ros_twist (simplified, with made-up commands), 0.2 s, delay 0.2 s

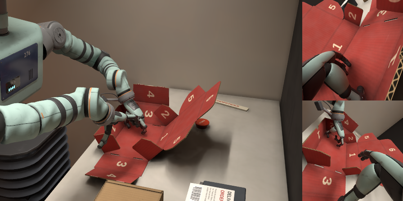R 440 -32 917, 1 11 -99, 44 89 10, 81, tips 13 -31 89, 18 110 90, 3 110 91. L 413 195 805, 2 -1 -100, -92 39 -2, 37, tips 13 -6 94, 13 -73 95, 5 -37 62. Base. Camera 783 -838 1467, -26 86 -44, 96 29 0

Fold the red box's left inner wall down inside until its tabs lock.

right_twist: {linear: {x: 0.019, y: 0.058, z: 0.012}, angular: {x: 0.76, y: 0.66, z: -0.58}}
right_gripper: {position: 0.081}
right_thumb: {thumb_x: 0.000, thumb_y: 0.000, thumb_z: 0.000}
right_index: {index_x: 0.000, index_y: 0.000, index_z: 0.000}
right_middle: {middle_x: 0.000, middle_y: 0.000, middle_z: 0.000}
left_twist: {linear: {x: 0.000, y: 0.000, z: 0.000}, angular: {x: 0.00, y: 0.00, z: 0.00}}
left_gripper: {position: 0.035}
left_thumb: {thumb_x: 0.000, thumb_y: 0.000, thumb_z: 0.000}
left_index: {index_x: 0.000, index_y: 0.000, index_z: 0.000}
left_middle: {middle_x: 0.000, middle_y: 0.000, middle_z: 0.000}
cmd_vel: {linear: {x: 0.000, y: 0.000}, angular: {z: 0.00}}
